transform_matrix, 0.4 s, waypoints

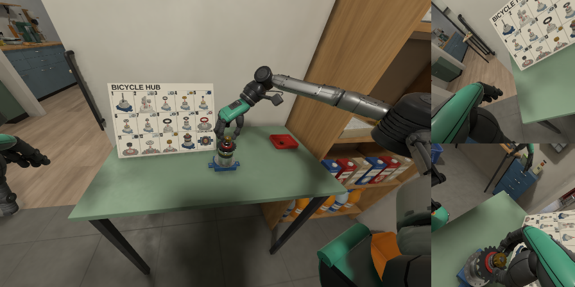R 510 -272 145, 1 -1 -100, 12 99 -1, 27, tips 16 25 125, 23 67 126, 7 68 126, -10 40 66, -22 39 59. L 451 212 195, 0 1 -100, -100 0 0, 96, tips 15 12 123, 21 -106 124, 4 -106 125, -13 -107 122, -28 -104 102. Base. Camera 144 -38 445, 71 -36 -61, -41 -91 6
right matrix: -0.993 0.119 0.007 0.510 0.119 0.993 -0.008 -0.272 -0.008 -0.007 -1.000 0.145; gripper: 0.027; thumb: 0.016 0.025 0.125; index: 0.023 0.067 0.126; middle: 0.007 0.068 0.126; ring: -0.010 0.040 0.066; little: -0.022 0.039 0.059
left matrix: 0.000 -1.000 0.000 0.451 -1.000 0.000 0.005 0.212 -0.005 0.000 -1.000 0.195; gripper: 0.096; thumb: 0.015 0.012 0.123; index: 0.021 -0.106 0.124; middle: 0.004 -0.106 0.125; ring: -0.013 -0.107 0.122; little: -0.028 -0.104 0.102
base: 0.000 0.000 0.000

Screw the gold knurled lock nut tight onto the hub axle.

right matrix: -0.685 -0.728 0.003 0.511 -0.728 0.685 0.000 -0.271 -0.002 -0.002 -1.000 0.144; gripper: 0.028; thumb: 0.015 0.025 0.125; middle: 0.007 0.067 0.126; little: -0.021 0.039 0.059
left matrix: 0.000 -1.000 -0.001 0.451 -1.000 0.000 0.005 0.213 -0.005 0.001 -1.000 0.194
